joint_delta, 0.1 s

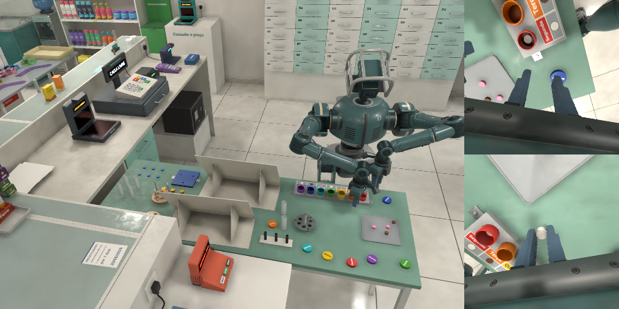R joints 101 24 -108 102 -84 74 19, 427 -60 79, 1 0 -100, 84 -54 1, 16. L joints 116 23 -113 122 -75 68 -47, 332 50 127, 1 -1 -100, -67 74 -1, 34. Torso joints 425. Base. Camera 1723 -477 1335, -80 -10 -60, -9 99 -6

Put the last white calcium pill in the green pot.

R514576489617485497540498 L497500499496499500492500 B500500500
